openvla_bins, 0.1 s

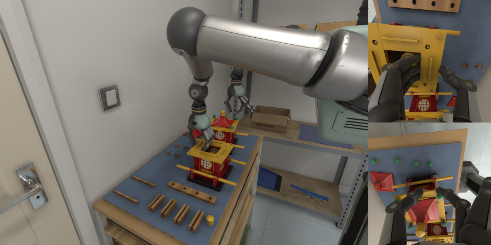R 286 -70 1075, 4 92 39, 86 17 -48, 26, tips 0 -23 145, 23 102 129, 0 21 147, -23 103 129. L 68 95 818, 6 92 38, -86 -15 49, 35, tips 0 28 145, 23 -25 147, 0 -25 147, -23 -25 146. Base. Camera 556, -5 -92 -39

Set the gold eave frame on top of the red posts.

128 128 128 128 128 128 52 128 128 128 128 128 128 128 128 128 128 128 128 128 127 128 128 128 128 68 128 146 134 128 118 131 128 118 130 128 119 130 128 128 128
